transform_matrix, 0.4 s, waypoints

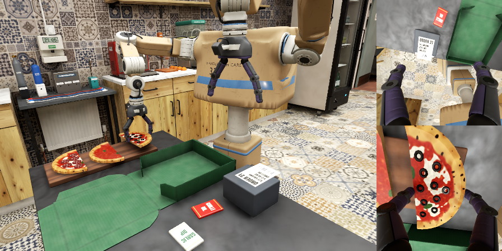R 374 -291 59, 4 -1 -100, -98 17 -4, 91, tips 0 -55 146, 0 52 147. L 414 199 312, 0 0 -100, 0 -100 0, 126, tips 0 75 146, 0 -74 147. Base. Camera 983 516 465, -71 -61 -35, -63 77 -4
right matrix: -0.168 -0.985 0.044 0.374 -0.986 0.168 -0.008 -0.291 0.000 -0.045 -0.999 0.059; gripper: 0.091; thumb: 0.000 -0.055 0.146; index: 0.000 0.052 0.147
left matrix: 1.000 0.000 -0.002 0.414 0.000 -1.000 0.001 0.199 -0.002 -0.001 -1.000 0.312; gripper: 0.126; thumb: 0.000 0.075 0.146; index: 0.000 -0.074 0.147
base: 0.000 0.000 0.000

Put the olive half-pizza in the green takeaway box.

right matrix: -0.168 -0.985 0.042 0.374 -0.986 0.168 -0.008 -0.249 0.001 -0.043 -0.999 0.088; gripper: 0.074; thumb: 0.000 -0.048 0.146; index: 0.000 0.043 0.147
left matrix: 1.000 0.000 -0.001 0.414 0.000 -1.000 -0.001 0.199 -0.001 0.001 -1.000 0.312
